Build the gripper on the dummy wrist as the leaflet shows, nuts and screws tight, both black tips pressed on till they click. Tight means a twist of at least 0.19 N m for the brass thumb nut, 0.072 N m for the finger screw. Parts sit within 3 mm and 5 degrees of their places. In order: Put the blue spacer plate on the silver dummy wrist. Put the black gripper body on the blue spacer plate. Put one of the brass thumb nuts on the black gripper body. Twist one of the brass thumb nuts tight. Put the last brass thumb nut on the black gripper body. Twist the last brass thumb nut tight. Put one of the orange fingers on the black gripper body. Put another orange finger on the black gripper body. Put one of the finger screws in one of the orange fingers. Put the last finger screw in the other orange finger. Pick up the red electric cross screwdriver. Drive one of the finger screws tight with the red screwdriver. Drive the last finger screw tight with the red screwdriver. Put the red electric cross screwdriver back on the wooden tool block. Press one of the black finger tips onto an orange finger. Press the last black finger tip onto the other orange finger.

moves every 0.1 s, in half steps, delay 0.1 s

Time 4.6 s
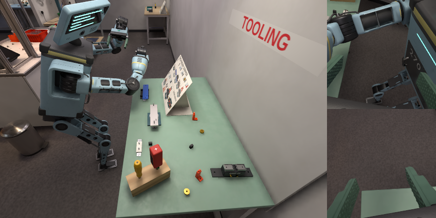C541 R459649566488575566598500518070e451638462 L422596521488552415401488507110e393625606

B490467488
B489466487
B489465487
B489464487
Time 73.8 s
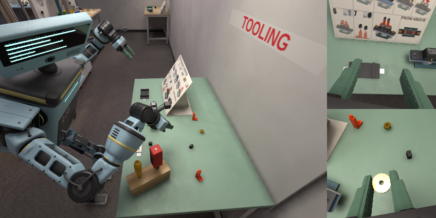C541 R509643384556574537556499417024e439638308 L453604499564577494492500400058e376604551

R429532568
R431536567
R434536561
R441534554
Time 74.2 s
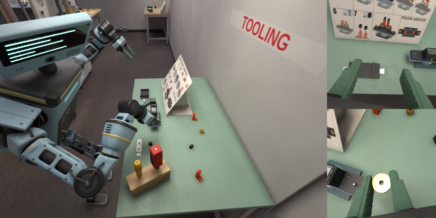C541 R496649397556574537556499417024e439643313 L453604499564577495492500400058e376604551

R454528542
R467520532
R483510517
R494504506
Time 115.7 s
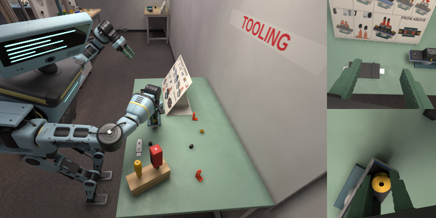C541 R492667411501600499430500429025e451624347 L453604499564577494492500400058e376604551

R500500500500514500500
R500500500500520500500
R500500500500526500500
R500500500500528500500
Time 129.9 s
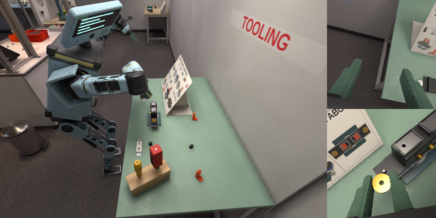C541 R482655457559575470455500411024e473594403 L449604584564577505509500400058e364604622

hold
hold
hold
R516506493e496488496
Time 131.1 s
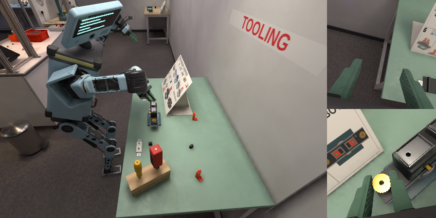C541 R490663453562572469456500410024e473592403 L449604584564577505509500400058e364604622

R500500500
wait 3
R500502500
R500504500
R500508500
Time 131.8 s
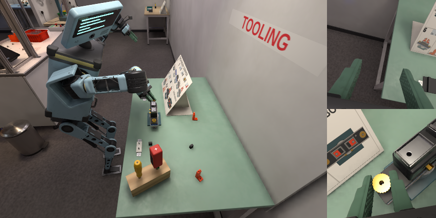C541 R490663453562572469456500410024e473592402 L449604584564577505509500400058e364604622

R500510500
R500512500
R500512500
R499510499
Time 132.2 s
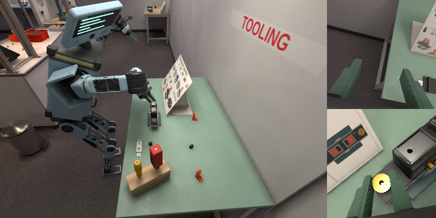C541 R490665453562572469456500410024e473593403 L449604584564577505509500400058e364604622

R499500499
hold
hold
hold
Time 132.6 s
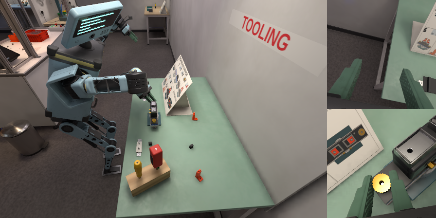C541 R490665453563572470456501410024e473594403 L449604584564577505509500400058e364604622

hold
hold
R499500499500500500510
R499500499500500500509
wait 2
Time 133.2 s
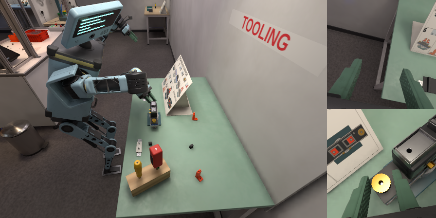C541 R490665453563572469456501410033e473594403 L449604584564577505509500400058e364604622

R500500500503500506500
R501500501507500513500
R503500500510502521500
R503502497512502527500
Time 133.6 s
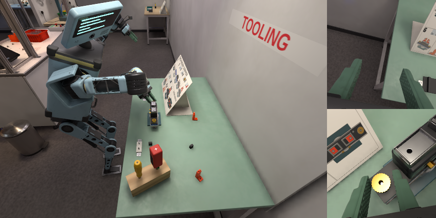C541 R490665453559575471456501410033e473594401 L449604584564577505509500400058e364604622

R503502497514500529500
R501502499515500530500
R500502500516500531500
R501502499515500530500
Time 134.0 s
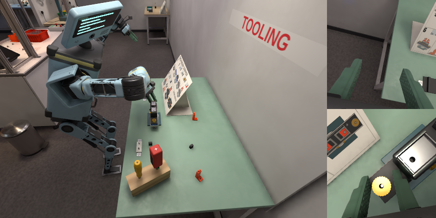C541 R490665453539590480455500411033e470595389 L449604584564577505509500400058e364604622

R500504500515500530500
R499504501516500531500e491510473
R496504501515500530500
R491504503514500526500
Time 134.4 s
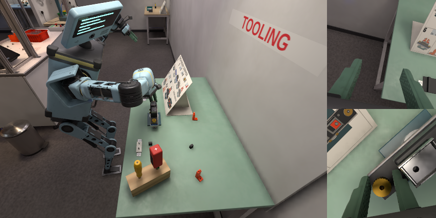C541 R490666453519598490455500411033e469597384 L449604584564577505509500400058e364604622

R491506503511500523500
R493504504510500519500
R496502504505500511500
hold
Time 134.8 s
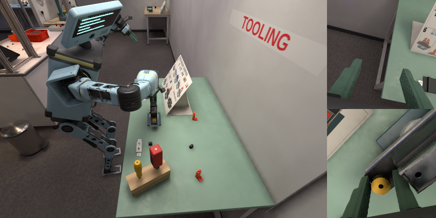C541 R488667454501600500455500411033e468600381 L449604584564577505509500400058e364604622

hold
hold
R497500500
R497498503501500499485
hold
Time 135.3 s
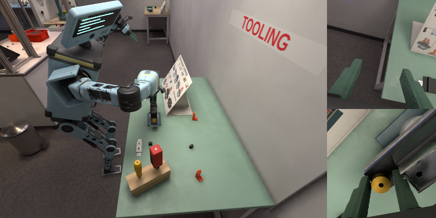C541 R488667454500600500455500411033e468600381 L449604584564577505509500400058e364604622

hold
hold
R500500500500502500500
R500500500500520500493
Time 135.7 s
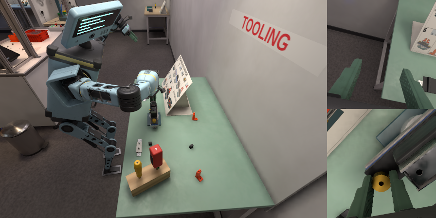C541 R488667454500600501455501411024e468600381 L449604584564577505509500400058e364604622

R500500500500540500504
R499500499501558501500e499494499
R499500499501572501500
R499500499500578500500
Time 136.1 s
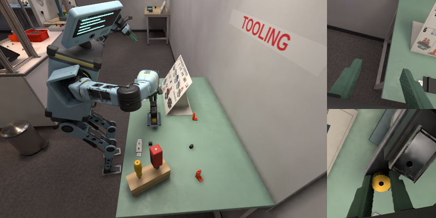C541 R488667454500600501422501437024e468599381 L449604584564577505509500400058e364604622

R499500499499576501500
R499500499499566501500e500490503
R499500499500550500500
R499500499500528500500
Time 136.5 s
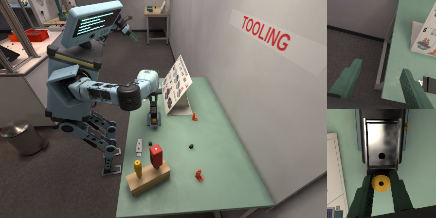C541 R488667454500600501403501477024e468598382 L449603584564577505509500400058e364604622

hold
hold
R497500497499474501510
R499500496500444500508
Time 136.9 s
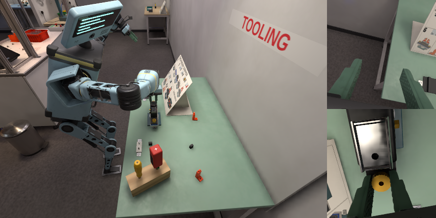C541 R488667454500600501401501483024e468598382 L449604584564577505509500400058e364604622

R500500497500418500500
R501500499500402500500
R501500501500396500500e501502501
R500500500500396500500
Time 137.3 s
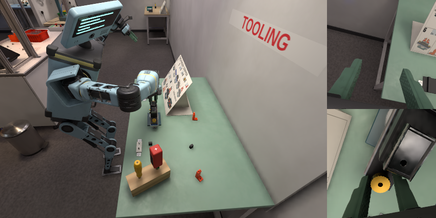C541 R488667454500600501432500427032e468600381 L449604584564577505509500400058e364604622

R500498500501396499500
R500498500501396499500e499498499
R500500500500394500500
R501500501500394500500
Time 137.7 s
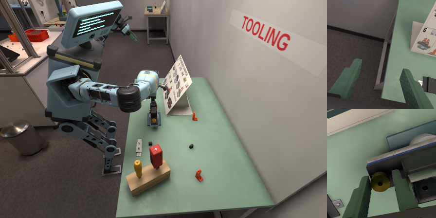C541 R488666454500600501504501400032e468600381 L449603584564577505509500400058e364604622

R500502500500396500500
R500500500501396499500e500502500
R499500499501394499500
R499500499499394499500
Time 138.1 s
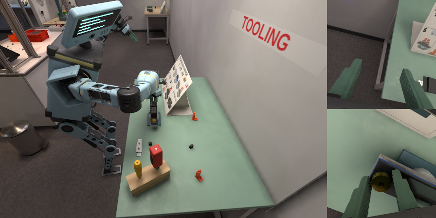C541 R488667454500600501575501433032e468601381 L449604584564577505509500400058e364604622

R500500500499396499500
R501500501500396500500e500498500
R500500500500396500500
R500500500500394500500
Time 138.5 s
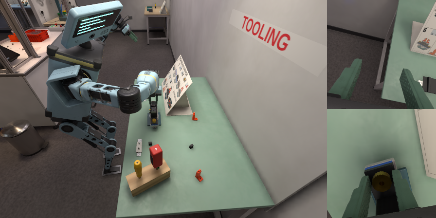C541 R488667454500600500600500507032e468601381 L449604584564577505509500400058e364604622

R500500500500394500500
R500500500500396500500e500500500
R500500500500396500500
R500500500500396500500
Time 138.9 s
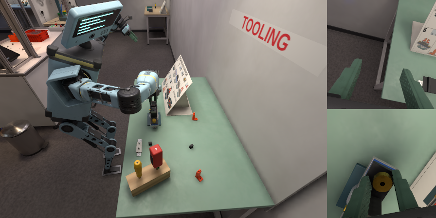C541 R488667454500600501556499583032e468602381 L449604584564577505509500400058e364604622

R500502500500396500500e500500500
R500500500500394500500
R500498500500394500500
R500500500500396500500
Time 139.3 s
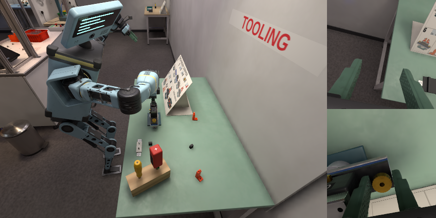C541 R488667454500600501480499598032e468603381 L449604584564577505509500400058e364604622

R501500499500396500500e500500500
R500500500500398500500
R500500500500412500500
R500500500500438500485
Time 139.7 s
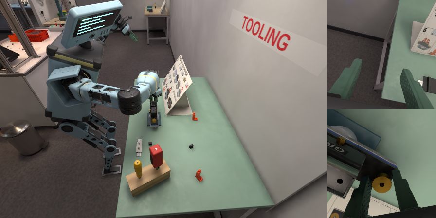C541 R488667454500600501419499559032e468603380 L449604584564577505509500400058e364604622

R500500500500490500500
R500500500500540500500e500494500
R500500500500576500500
R500502500500598500500
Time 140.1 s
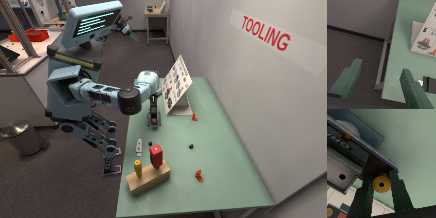C541 R488667454500600501426499567024e468603380 L449604584564577505509500400058e364604622

R500502500500604500500e500498500
R500502500500604500500
R501502499500606500500
R501502499500606500500e499492499
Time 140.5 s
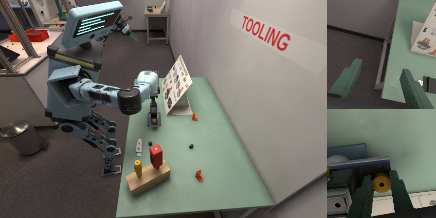C541 R488667454500600501495499600024e468603381 L449604584564577505509500400058e364605622

R501502499500606500500
R501502499500604500500
R500502497500604500500
R500500497501606501500e499496499
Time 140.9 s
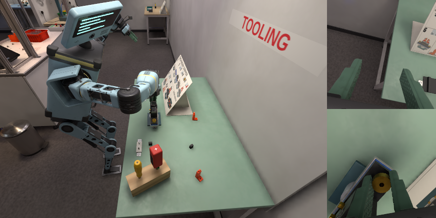C541 R488667454500600501568499573024e468602381 L449604584564577505509500400058e364604622

R500500497500606503500
R500502497499606501500
R499502496499604501500e500496500
R499502496499604501500
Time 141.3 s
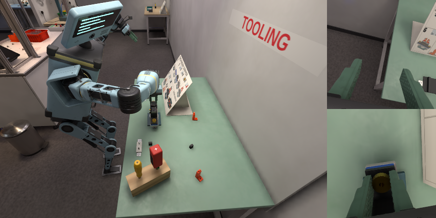C541 R488667454500600501600500501024e468602381 L449604584564577505509500400058e364604622

R499502496499606501500
R499502496499606501500e499494499
R499502496499604501500
R497502497499604501500
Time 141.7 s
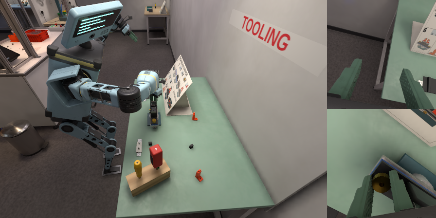C541 R488667454501600501564500423024e468601381 L449604584564577505509500400058e364604622

R497502497499606501500
R497502497500606503500e500494500
R497502497500604503500
R497502497499604501500
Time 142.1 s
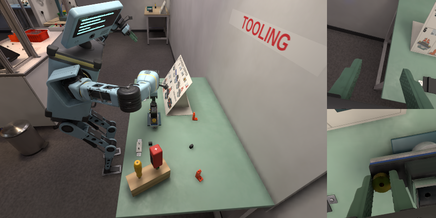C541 R488667454500600501499501400024e468600381 L449604584564577505509500400058e364604622

R496502499500606500500
R496502499500606500500e499492499
R496502499500604503500
R497502500500602503500
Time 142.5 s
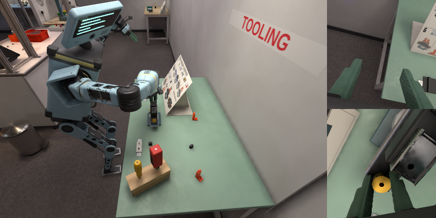C541 R488667454501600501427501431024e468599381 L449604584564577505509500400058e364604622

R497502500501588501500
R497502500500566500500e500492503
R497500500499536501500
R497500500499512501500
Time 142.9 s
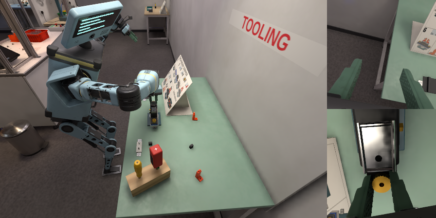C541 R488667454501600501401501483024e467599381 L449604584564577505509500400058e364604622

hold
hold
R499500499501472501510
R499500499501442501508
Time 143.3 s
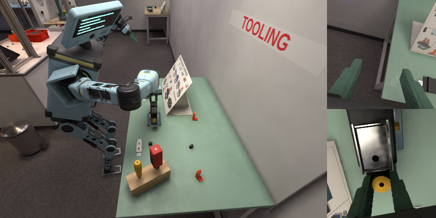C541 R488667454500600501403500478025e467598381 L449604584564577505509500400058e364604622

R499500499500420500500
R500500500499404499500
R501500501500396500500e501502501
R501500501500394500500
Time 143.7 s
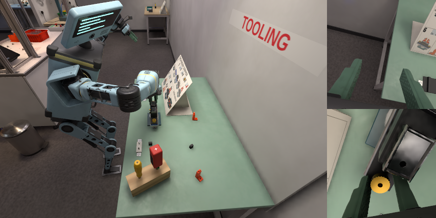C541 R488667453500600501431501427032e467600381 L449604584564577505509500400058e364604622

R500500500500394500500
R500500500500396500500e500500500
R500500500500396500500
R500500500501394499500
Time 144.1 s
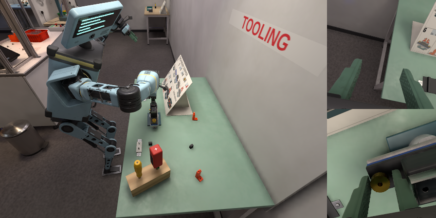C541 R488667454500600500514500401032e468600381 L449603584564577505509500400058e364604622

R500502500501396499500
R500500500500396500500e500500500
R500500500500394500500
R500500500500394500500
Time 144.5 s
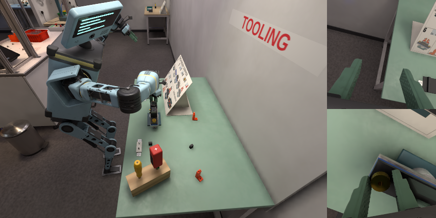C541 R488667454500600501581501442032e468601381 L449604584564577505509500400058e364604622

R500500500500396500500e500500500
R500500500501396499500
R500500500501396499500
R500500500500396500500
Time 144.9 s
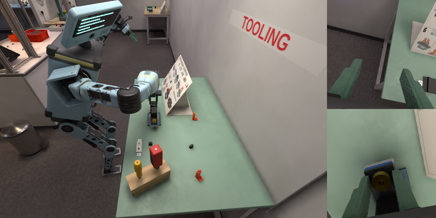C541 R488667454500600501600500507032e468601381 L449604584564577505509500400058e364604622

R500500500500394500500e500496500
R500500500500394500500
R500500500500396500500
R500500500500396500500
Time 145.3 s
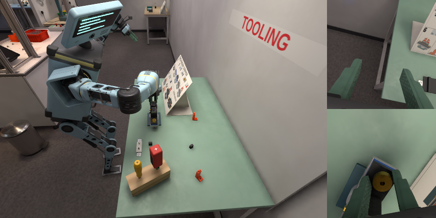C541 R488667454500600501564500577032e468602380 L449604584564577505509500400058e364604622

R501500499501396499500
R501500499501396499500e499496499
R500500500499394499500
R499500501499394499500
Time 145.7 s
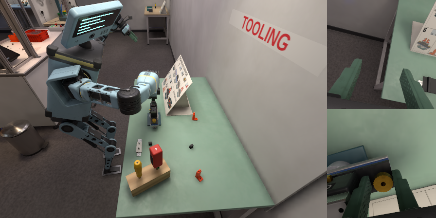C541 R488667453500600501480499598032e468602380 L449603584564577505509500400058e364604622

R500502500500396500500
R500500500500398500500
R500500500500412500500e500498500
R500500500500438500485
